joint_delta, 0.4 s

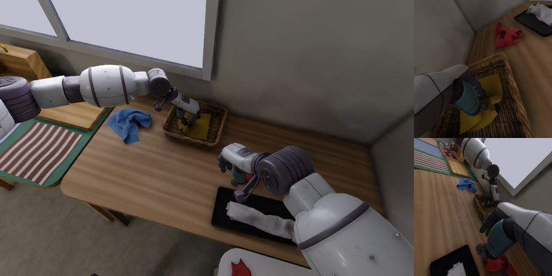R joints 114 69 -88 125 85 -52 3, 611 -194 193, 0 0 -100, 59 81 -1, 31, tips 21 32 153, 30 84 155, 6 84 155. L joints 98 38 -79 83 84 -50 -19, 834 89 39, 0 1 -100, -53 85 0, 0, tips 20 -44 154, 30 -62 155, 6 -64 154. Torso joints 410. Base. Camera 313 -221 777, 54 22 -81, 46 -89 7

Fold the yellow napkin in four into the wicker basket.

R500500500500500500500501t500500500i500499500 L524506504514517479512500t503483494i499510496m501504499 B500500500
